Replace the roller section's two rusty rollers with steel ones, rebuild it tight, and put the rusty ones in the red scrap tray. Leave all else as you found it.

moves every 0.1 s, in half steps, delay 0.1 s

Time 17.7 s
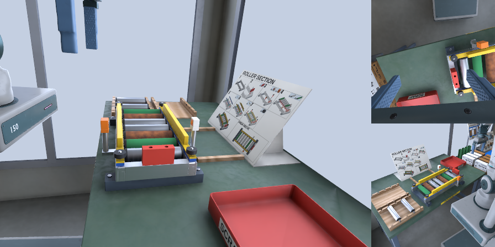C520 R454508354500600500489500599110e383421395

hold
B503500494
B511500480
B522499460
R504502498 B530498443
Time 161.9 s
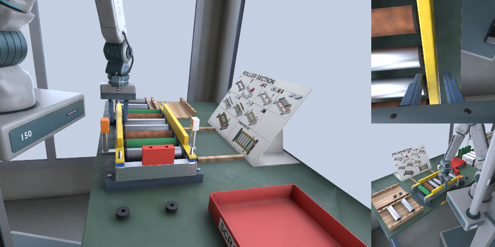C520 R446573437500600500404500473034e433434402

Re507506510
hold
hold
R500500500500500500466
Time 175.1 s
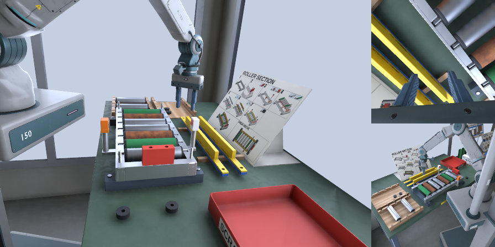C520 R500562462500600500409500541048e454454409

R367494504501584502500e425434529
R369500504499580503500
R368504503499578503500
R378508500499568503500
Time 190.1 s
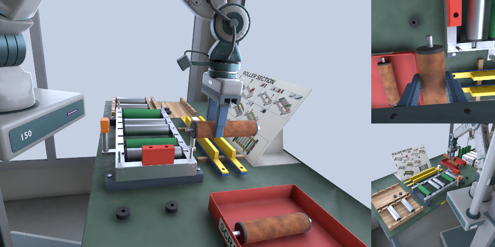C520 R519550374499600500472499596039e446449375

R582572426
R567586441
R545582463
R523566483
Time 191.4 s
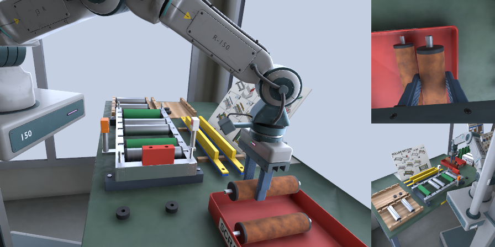C520 R542574354500600500472500596039e463480367

R498552501
R503550501
R500544500
R500532500
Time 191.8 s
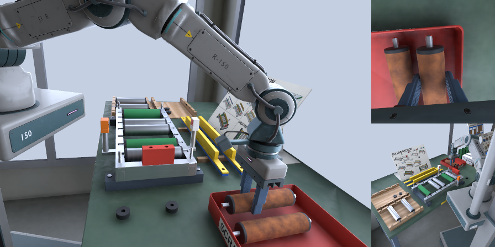C520 R542584354500600500472500596039e465485367

R500522500
R500516500
hold
hold
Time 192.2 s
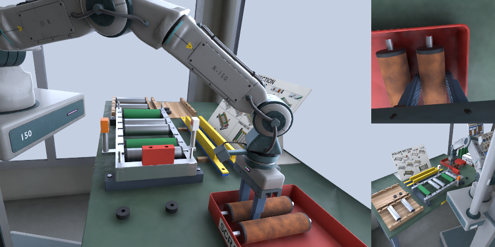C520 R542589354500600500472500596039e466489367

hold
R500504500500502500514
R500504500500502500508
hold
hold
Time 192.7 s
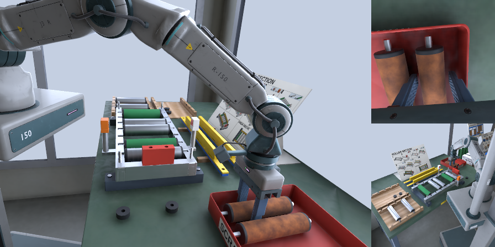C520 R542589354500600500473500596047e466489367

R500488500
R500470500
R500452500
R497444499e486466493
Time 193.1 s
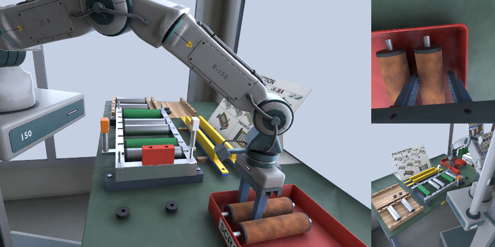C520 R542587354500600500473500596047e465487367

R497436504
R494428507
R484418527500498500508
R465414557
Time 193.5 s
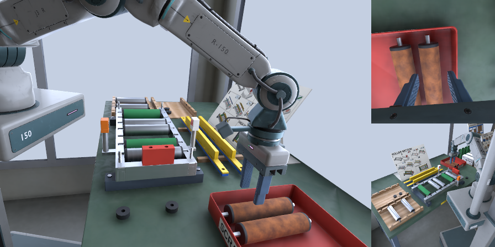C520 R541574355500600500473500596047e462479367

R445422584500500500500
R433438602
R427456612
R423468614
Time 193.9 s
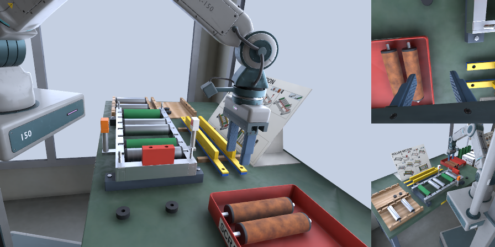C520 R532559369501600500473501596055e454459374

R422476616
R422484616
R422490616
R422494616
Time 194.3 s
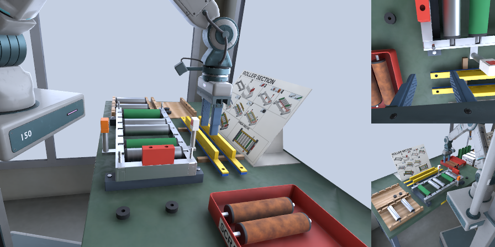C520 R516554393501600499473501596055e445445385

R422496616
R424498616
R423498614
R422500615
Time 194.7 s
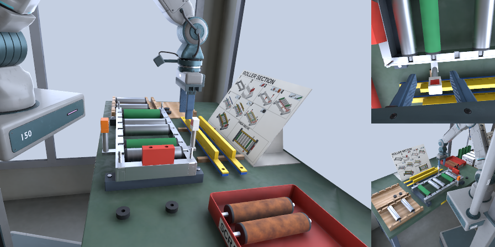C520 R503553413501600499473501596055e437437397

R422502616
R423502618501500502500
R422502616e480492547
R421504617
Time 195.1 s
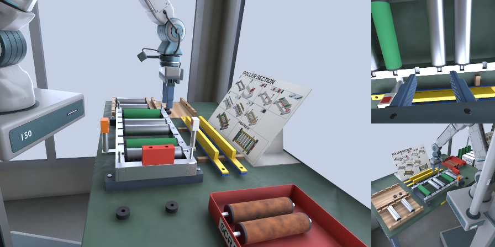C520 R485554440500600499473501596055e431434408

R420506616
R421506617
R422508616
R422510616
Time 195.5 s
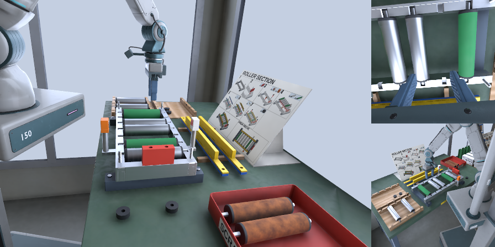C520 R471554460500600499473501596055e428433419

R422512616
R421514617
R422518615
R422522615
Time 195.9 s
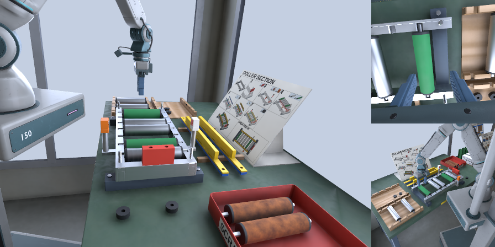C520 R454557487500600499473501596055e425436433

R423528614
R424536611503502501500
R432546599
R446560581
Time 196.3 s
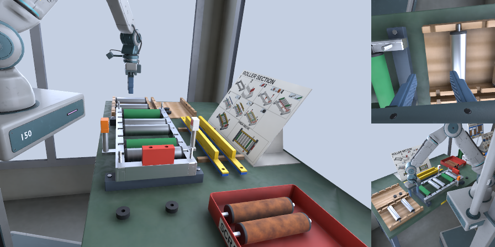C520 R440561507500600499473501596055e421443450

R464560555
R483552526
R496532506
hold
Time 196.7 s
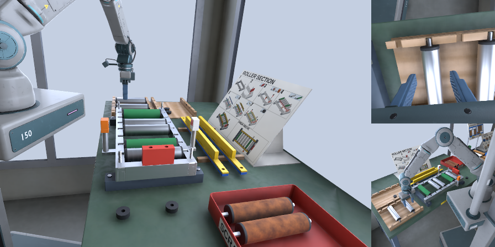C520 R431573522500600500474500597055e419453462

R501502497
hold
hold
R509518500
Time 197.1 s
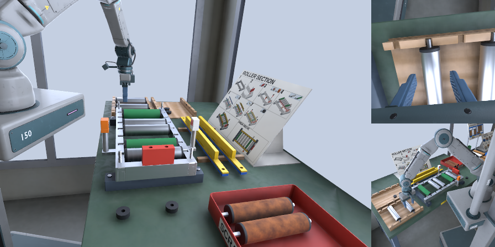C520 R431576522500600500474500596055e420454463

R517538499500498500500
R515550499
R506546499
R500536500500500500500
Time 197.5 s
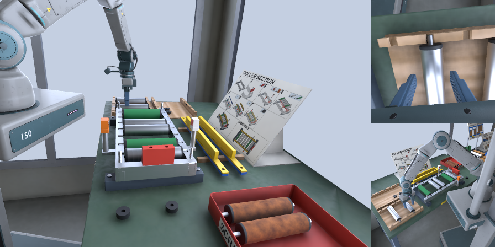C520 R433582522500600500473500596055e422458465

R499526498
R502514499
hold
hold
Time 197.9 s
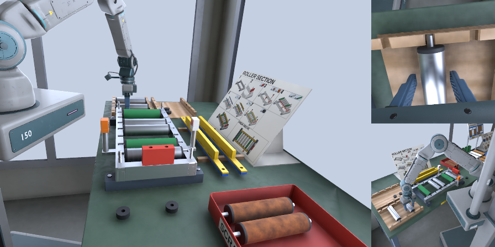C520 R433588522500600500473500596055e423461467

R500498500500500500460
R500498500500500500460
R500498500500500500460
R500500500500500500490
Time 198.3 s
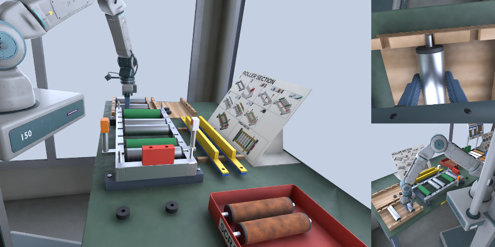C520 R433588522500600500473500596039e423462467

R500500500500500500490
R499500498500500500490
hold
hold
R500500500
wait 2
R500478500
R500454500e500474478
R502422495
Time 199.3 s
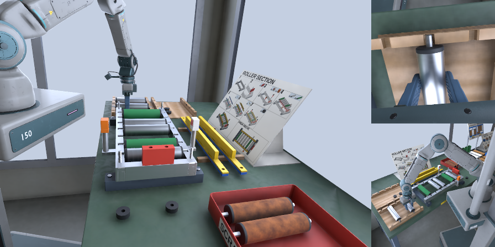C520 R433587522500600500473500596039e423461467

R507402486
R514396469
R523410447
R533442420
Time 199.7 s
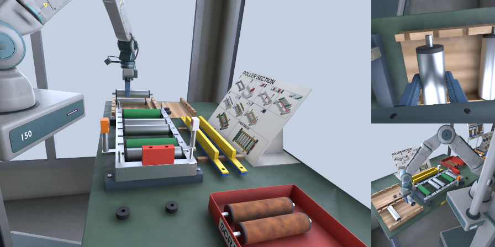C520 R435567518500600500473500596039e421450458

R541472401
R547492385
R550498377
R551500374
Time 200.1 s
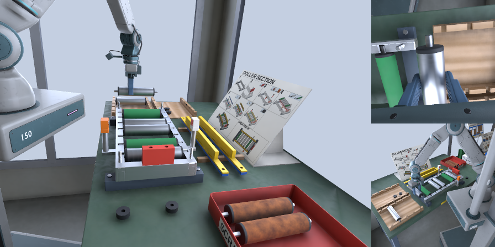C520 R443562498500600500473500596039e422440443

R552504376
R550508381
R547514389
R535524415
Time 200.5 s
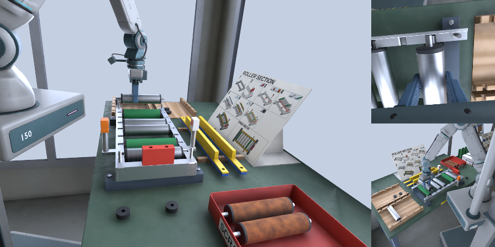C520 R453563473499600500473500596039e425435429

R522530443
R509532476
R503528492
R500518500
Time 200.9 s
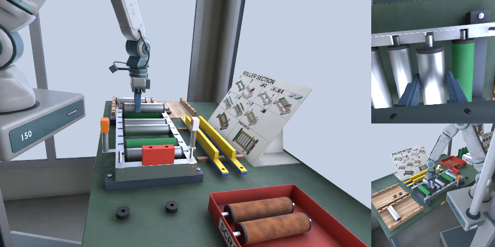C520 R457569463499600500473500596039e429436425

hold
hold
hold
R499510498
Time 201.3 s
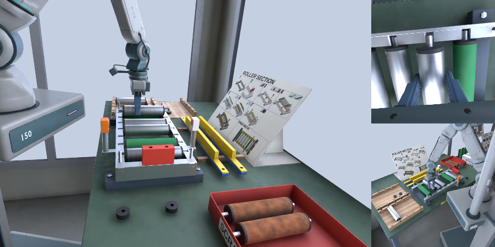C520 R457571463499600500473500596039e431437427

R499524498
R499532498
R500530500
R500524500501500497500
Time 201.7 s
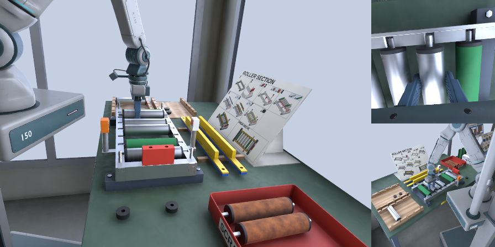C520 R457576463499600500473500596039e433440429

R500518500
R500510500
hold
hold
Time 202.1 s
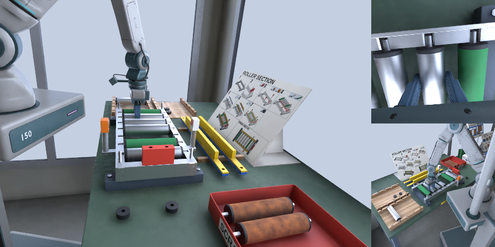C520 R457580463500600500473500596039e435442432

hold
R500500500500500500515
R500500500500500500510
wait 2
R499490498
